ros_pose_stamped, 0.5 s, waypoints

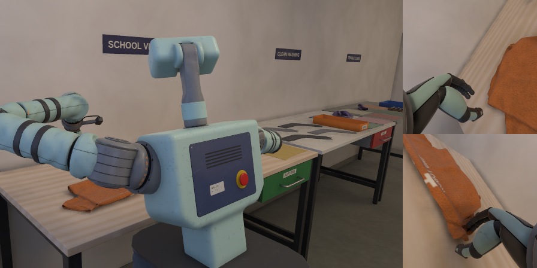R 477 -289 836, 0 0 -100, 92 38 0, 40, tips 13 13 104, 18 66 105, 3 66 105. L 559 103 977, 0 0 -100, -95 31 0, 30, tips 13 -18 104, 18 -61 105, 4 -61 105. Base. Camera -535 624 1336, 67 -70 -24, -71 -70 5
right_pose: {position: {x: 0.4767, y: -0.2887, z: 0.8360}, orientation: {x: 0.557, y: 0.831, z: 0.000, w: 0.001}}
right_gripper: {position: 0.0401}
right_thumb: {thumb_x: 0.0127, thumb_y: 0.0130, thumb_z: 0.1041}
right_index: {index_x: 0.0177, index_y: 0.0657, index_z: 0.1053}
right_middle: {middle_x: 0.0035, middle_y: 0.0658, middle_z: 0.1052}
left_pose: {position: {x: 0.5587, y: 0.1028, z: 0.9767}, orientation: {x: -0.588, y: 0.809, z: 0.000, w: 0.001}}
left_gripper: {position: 0.0305}
left_thumb: {thumb_x: 0.0129, thumb_y: -0.0177, thumb_z: 0.1043}
left_index: {index_x: 0.0176, index_y: -0.0606, index_z: 0.1052}
left_middle: {middle_x: 0.0036, middle_y: -0.0610, middle_z: 0.1051}
base: {forward: 0.0000, left: 0.0000, turn_left: 0.000}

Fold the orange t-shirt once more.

right_pose: {position: {x: 0.4758, y: -0.2921, z: 0.8819}, orientation: {x: 0.558, y: 0.830, z: 0.001, w: 0.000}}
right_gripper: {position: 0.0399}
right_thumb: {thumb_x: 0.0125, thumb_y: 0.0132, thumb_z: 0.1041}
right_index: {index_x: 0.0177, index_y: 0.0664, index_z: 0.1055}
right_middle: {middle_x: 0.0038, middle_y: 0.0664, middle_z: 0.1050}
left_pose: {position: {x: 0.5378, y: 0.1244, z: 0.9557}, orientation: {x: -0.588, y: 0.809, z: 0.000, w: 0.001}}
left_gripper: {position: 0.0310}
left_thumb: {thumb_x: 0.0128, thumb_y: -0.0180, thumb_z: 0.1043}
left_index: {index_x: 0.0177, index_y: -0.0610, index_z: 0.1052}
left_middle: {middle_x: 0.0031, middle_y: -0.0614, middle_z: 0.1048}
base: {forward: 0.0001, left: 0.0006, turn_left: 0.000}
